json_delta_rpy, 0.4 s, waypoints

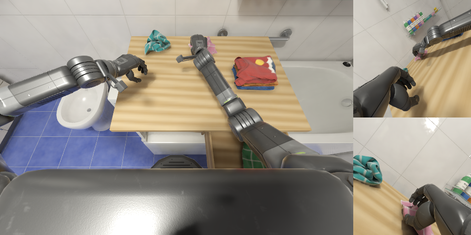R 725 -89 869, 61 3 -79, 79 5 61, 32, tips 15 24 124, 21 70 125, 4 70 125, -13 71 122, -28 73 109. L 480 152 922, 28 -20 -94, -78 53 -34, 24, tips 15 -27 125, 21 -66 126, 4 -66 125, -12 -67 121, -28 -69 109. Base. Head 0 62. Camera 79 2 1352, 43 0 -90, 0 -100 0

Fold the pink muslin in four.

{"right": {"position": {"x": 29.8, "y": 0.8, "z": -21.9}, "rotation": {"roll": 0.0, "pitch": -0.1, "yaw": 0.0}, "thumb": {"thumb_x": 0.1, "thumb_y": 0.0, "thumb_z": 0.0}, "index": {"index_x": -0.3, "index_y": -0.3, "index_z": 0.0}, "little": {"little_x": -0.1, "little_y": 0.1, "little_z": 0.0}}, "left": {"position": {"x": -0.1, "y": -0.1, "z": 0.0}, "grip": 0.26, "thumb": {"thumb_x": -0.2, "thumb_y": 0.4, "thumb_z": 0.5}, "index": {"index_x": 0.1, "index_y": -0.3, "index_z": 0.1}, "middle": {"middle_x": 0.0, "middle_y": 0.1, "middle_z": 0.0}, "little": {"little_x": 0.1, "little_y": -0.1, "little_z": 0.0}}}
